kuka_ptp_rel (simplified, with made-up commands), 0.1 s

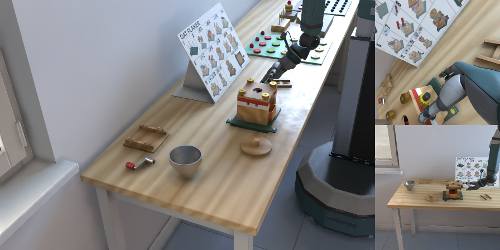R joints 42 61 119 -49 130, 479 -355 87, 94 -23 -24, -32 -54 -78, 71, tips 15 -11 123, 15 105 124, 6 44 75. Torso joints 756. Base. Camera 1874 87 849, -73 -41 -54, -46 89 -5

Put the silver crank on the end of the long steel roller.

PTP_REL {A1 0.71, A2 -0.56, A3 -0.46, A4 1.30, A5 -4.49}
GRIP(62.0)
